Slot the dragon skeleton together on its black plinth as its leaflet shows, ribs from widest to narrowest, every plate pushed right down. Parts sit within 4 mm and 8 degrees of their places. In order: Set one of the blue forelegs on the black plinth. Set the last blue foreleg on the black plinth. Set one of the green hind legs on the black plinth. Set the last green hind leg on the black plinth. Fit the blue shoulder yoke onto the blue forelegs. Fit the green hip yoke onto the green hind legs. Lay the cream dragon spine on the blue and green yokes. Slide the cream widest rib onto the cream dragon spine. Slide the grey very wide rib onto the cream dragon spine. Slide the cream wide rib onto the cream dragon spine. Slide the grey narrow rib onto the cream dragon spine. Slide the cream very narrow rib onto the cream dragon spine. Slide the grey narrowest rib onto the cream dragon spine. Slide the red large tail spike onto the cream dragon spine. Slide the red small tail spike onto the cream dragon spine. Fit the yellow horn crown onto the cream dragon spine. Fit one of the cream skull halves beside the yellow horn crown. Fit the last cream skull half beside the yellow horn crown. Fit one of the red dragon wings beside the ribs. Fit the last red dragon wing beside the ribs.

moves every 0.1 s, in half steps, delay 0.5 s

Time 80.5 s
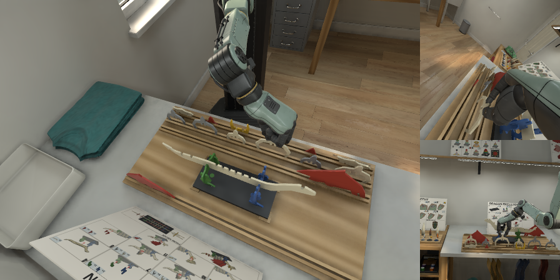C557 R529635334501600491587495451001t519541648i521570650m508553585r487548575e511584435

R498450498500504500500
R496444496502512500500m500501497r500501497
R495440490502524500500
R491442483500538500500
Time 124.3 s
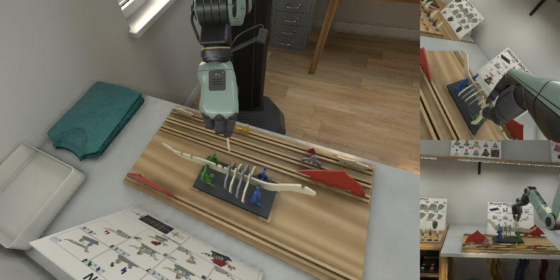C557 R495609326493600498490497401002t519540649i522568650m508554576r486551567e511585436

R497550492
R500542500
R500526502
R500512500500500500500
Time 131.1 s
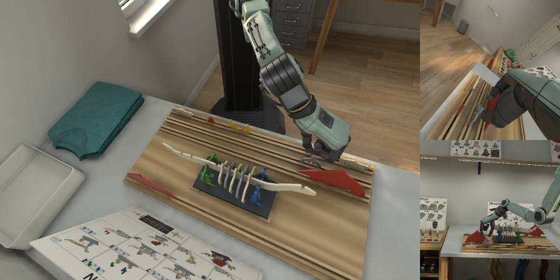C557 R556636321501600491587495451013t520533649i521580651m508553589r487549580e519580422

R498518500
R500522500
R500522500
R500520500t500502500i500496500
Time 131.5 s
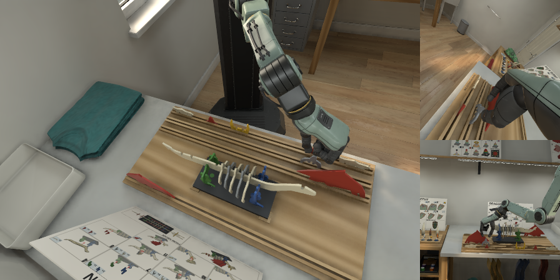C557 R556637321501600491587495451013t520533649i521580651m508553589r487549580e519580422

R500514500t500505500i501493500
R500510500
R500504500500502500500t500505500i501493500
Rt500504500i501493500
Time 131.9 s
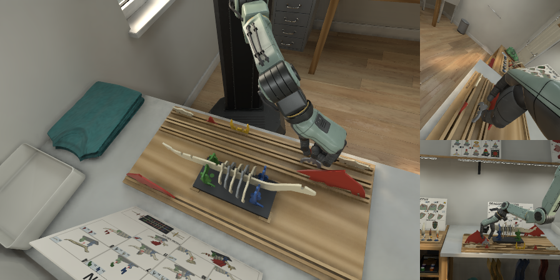C557 R556641321501600491587495451013t520533649i521580651m508553589r487549580e519580422

Rt499504500i500493500
Rt500501500i500497499
Rt501505498i501494497m500500499r500500499
Rt502510497i502490496m500500496r500500496
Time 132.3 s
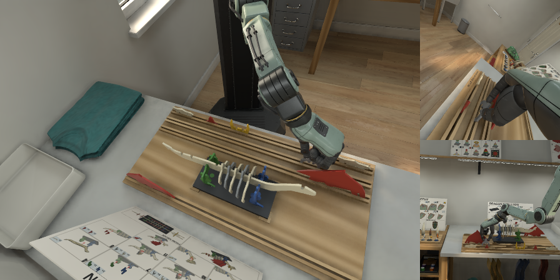C557 R556644321501600491587495451006t520538649i522573651m508553589r487549580e519579422

Rt501510497
Rm500500496r500500496
R500498500m500500496r500500497
R500490500m500500496r500500497
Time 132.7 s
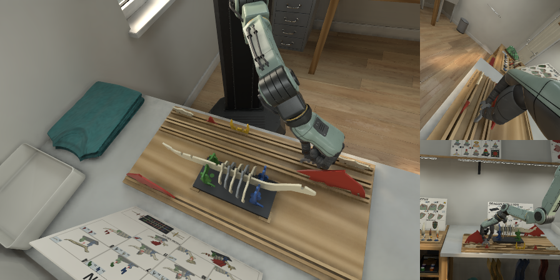C557 R556644321501600491587495450003t519539649i521570651m508553589r487549580e519580422

R500478500m500500496r499500497
R498460500500502500500m500500496r499501497
R494442500500506500500r500501497
R480428498500518500500m500500497r500501497
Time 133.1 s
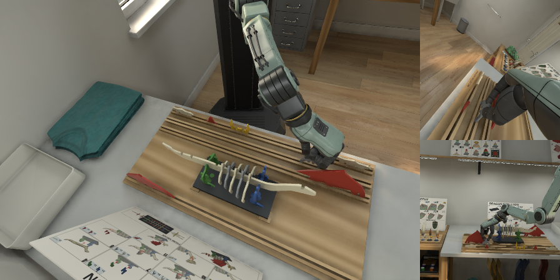C557 R556644321501600491587495450002t520540649i522569650m508553585r487549575e519580422

R464422495502530500500m500501497r500501497
R450424494502542500500
R438432491502552500500
R429442491502558500500
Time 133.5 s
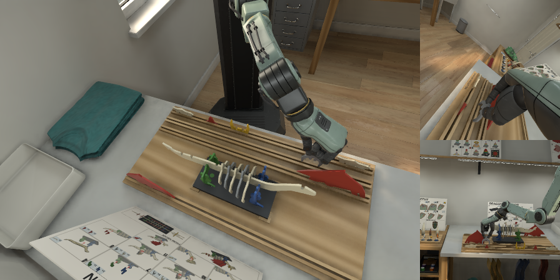C557 R556637321501600491586495449002t520540649i522569650m508553580r486549571e519580423

R423448490502562502500
R417456490500562502500
R413464487500562502500
R411470487502562502500
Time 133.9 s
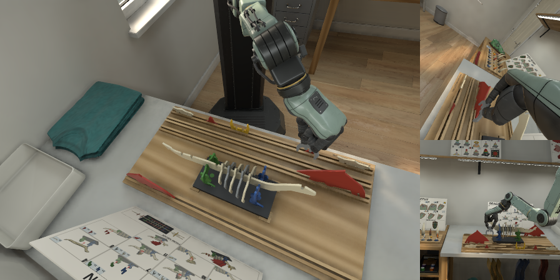C557 R547620320499600492570495429002t520540649i522569650m508554576r486551568e518581427

R409474487502562502500
R407482487502562502500
R407490487500560502500
R407498489500556502500
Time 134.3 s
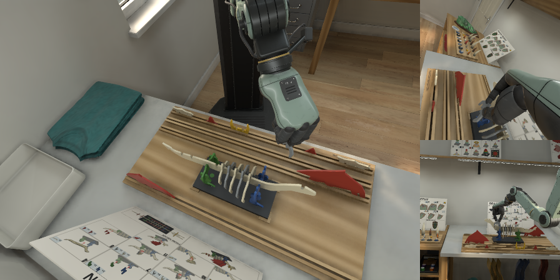C557 R529610318496600493531495405002t520540649i522569650m508554576r486551568e516583430

R407508489502550504500
R417526488502538504500
R432542491500524502500
R460552495500512502500
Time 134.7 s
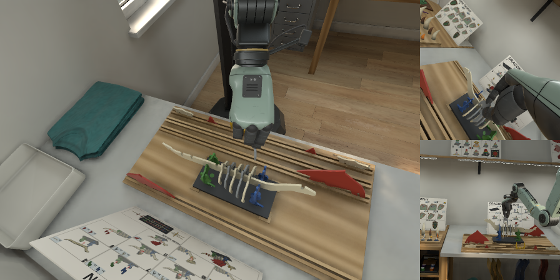C557 R509605316494600497484496401002t519540649i522569650m508554576r486551568e515582428

R484554499
R498542500
R500526500
R500512500
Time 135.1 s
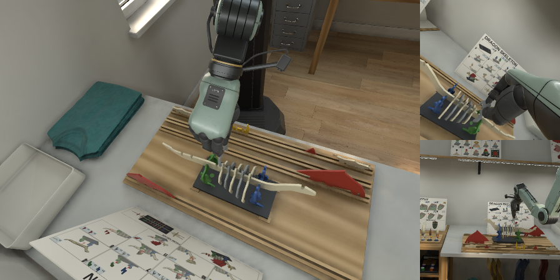C557 R490608313493600500453497412002t519540649i522569650m508554576r486551568e512580423

hold
R500500500
Rt502510497i501492497r500501499
hold
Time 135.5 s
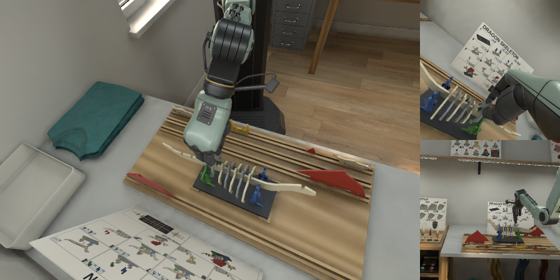C557 R487618313492600500450496413002t519540649i522569650m508554576r486551568e511581425

hold
R500502500500502500500
R500504500500506500500
R500506500
R500510500
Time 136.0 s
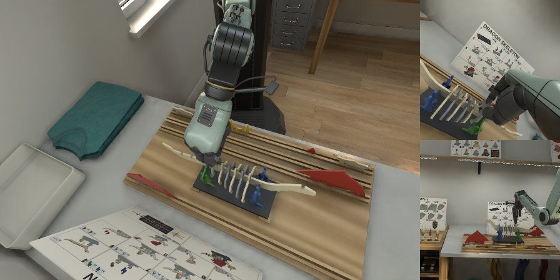C557 R487619313492600500450496413002t520540649i522569650m508554576r486551568e511581425

R500512500
R500510500
R500510500
R500510500
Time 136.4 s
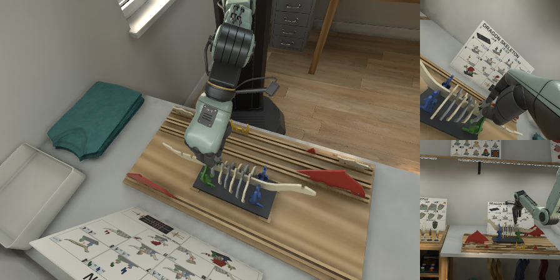C557 R487619313492600500448496414002t520541648i522570650m508554576r486552567e511581425

R500510500
R500510500
R500512502
R500512502
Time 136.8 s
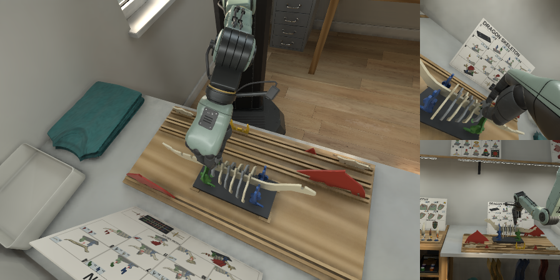C557 R487622313492600501448496415002t520541648i522570650m508554576r486552567e512581425

R500510500
R500510500
R500510500
R500510500
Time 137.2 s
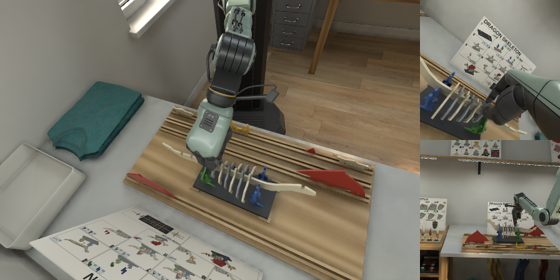C557 R487624313492600500448496415002t520541648i522570650m508554576r486552567e512581425

R500508500
hold
hold
hold
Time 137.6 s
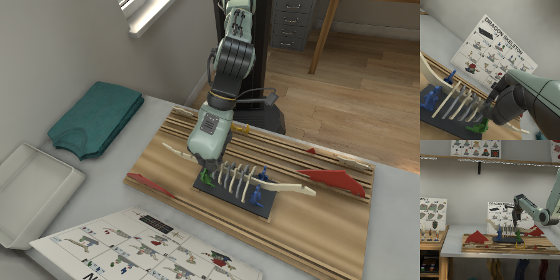C557 R487626313492600500448496415002t520541648i522570650m508554576r486552567e512581426

R500502500t501504499i501495499
Rt501500500i500499500
Rt500499500i500501500
hold
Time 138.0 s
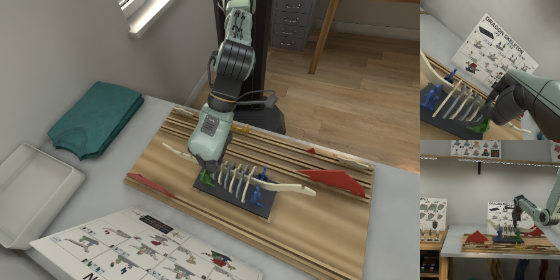C557 R487627313492600500448496415002t520541648i522569650m508554576r486552567e512581426

R500500500t500499500i500501500
R500500500i500501500
Rt500495500i499506500m500500501r500500501
Rt500493500i499508500m500501504r500498506
Rt500495500m500499508
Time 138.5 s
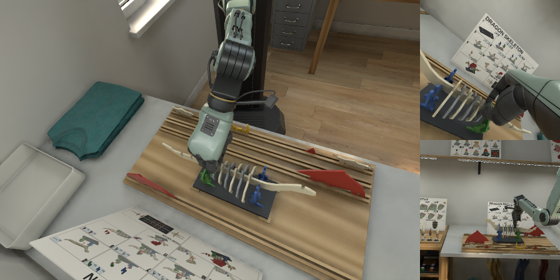C557 R487628313492600500448496415004t520539649i522571650m508554576r486552567e512581426

Rt500499500i499503500m500499505r500499506
R500498500m500499507r500499506
R500490500m500498505r500499506
R500480502r500499505
R500466504m500500503
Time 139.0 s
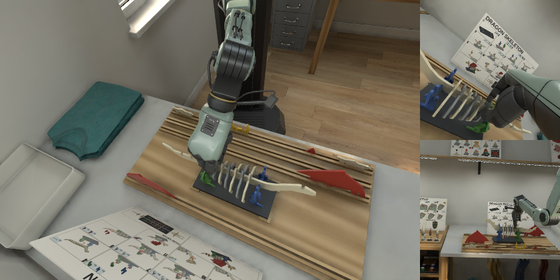C557 R487628313492600500448496415013t520533649i521577650m508554579r486550570e512581426

R499458510500496502500
R498464530500488502500
R494476552500480500500
R491490564500468500500
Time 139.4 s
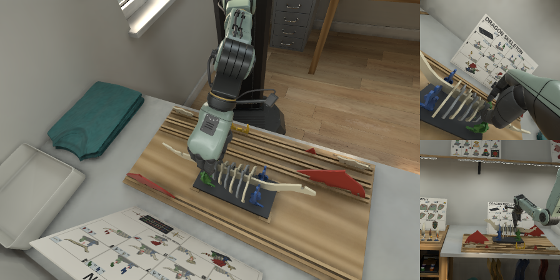C557 R487626313492600500448496415013t520533649i520579650m508552587r486549578e512581426

R491500568500458502500
R493508566500452502500
R493512562500448502500
R493516560500446502500
